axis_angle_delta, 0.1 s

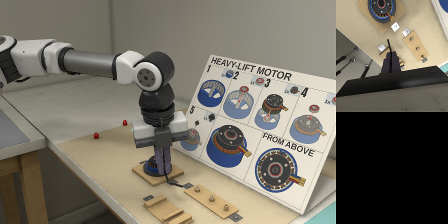R 673 -162 947, 12 -1 -99, 74 -67 10, 3. Base. Camera 142 -568 1332, 75 56 -36, 60 -80 0

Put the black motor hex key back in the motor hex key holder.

position: -3.0 -1.4 -2.1; rotation: -0.37 -0.58 0.72 20.1; gripper: 0.0
base: 0.0 0.0 0.0
